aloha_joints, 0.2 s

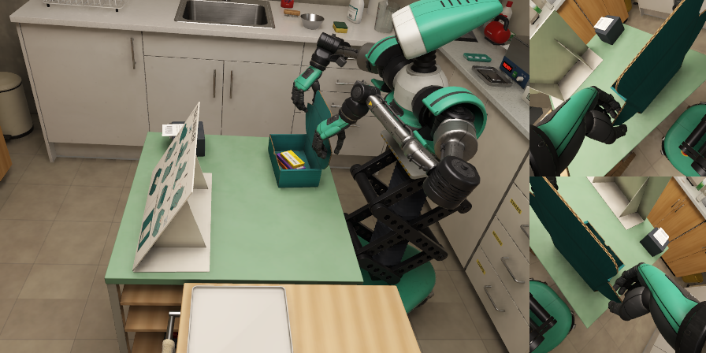R joints 75 63 -47 140 80 -95 54, 366 -143 970, -25 0 -97, 93 29 -23, 20, tips 15 29 124, 21 64 125, 4 64 125, -12 65 121, -28 67 109. L joints 99 66 -72 139 84 -84 56, 367 126 967, -24 1 -97, -91 34 22, 20, tips 15 -30 124, 21 -64 125, 4 -64 125, -13 -65 122, -28 -67 109. Torso joints 193. Base. Camera 814 1175 1683, -19 -78 -60, -98 17 9
[1.720, 1.146, -1.256, 2.433, 1.469, -1.466, 0.970, 0.20, 0.015, -0.030, 0.124, 0.021, -0.064, 0.125, 0.004, -0.064, 0.125, -0.013, -0.065, 0.122, -0.028, -0.067, 0.109, 1.303, 1.103, -0.813, 2.442, 1.402, -1.652, 0.946, 0.21, 0.015, 0.029, 0.124, 0.021, 0.064, 0.125, 0.004, 0.064, 0.125, -0.012, 0.065, 0.121, -0.028, 0.067, 0.109, 0.193, 0.000, 0.000, 0.000]

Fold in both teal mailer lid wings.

[1.672, 1.189, -1.257, 2.432, 1.481, -1.367, 0.811, 0.21, 0.015, -0.029, 0.124, 0.021, -0.064, 0.125, 0.004, -0.064, 0.125, -0.013, -0.065, 0.122, -0.028, -0.067, 0.109, 1.240, 1.152, -0.798, 2.443, 1.419, -1.541, 0.798, 0.20, 0.015, 0.029, 0.125, 0.021, 0.064, 0.126, 0.004, 0.064, 0.125, -0.012, 0.065, 0.121, -0.028, 0.067, 0.109, 0.193, 0.000, 0.000, 0.000]
